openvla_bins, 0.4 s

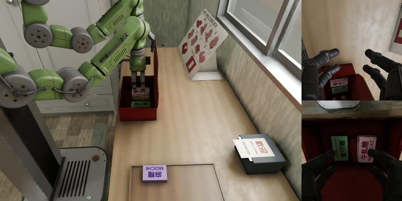R -53 -74 909, 1 76 65, -3 -65 76, 63, tips 18 -39 146, 18 39 147, -18 39 146, -18 -39 147. L -26 -271 1072, 22 78 58, 97 -19 -12, 50, tips 19 33 147, 18 -33 147, -18 -33 147, -18 33 147. Base. Camera 646, 0 -76 -65

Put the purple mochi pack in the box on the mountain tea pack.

133 181 61 128 129 126 128 128 128 128 128 128 128 128 128 128 128 128 128 128 128 128 128 128 128 102 128 128 128 128 128 128 128 128 128 128 128 128 128 128 128
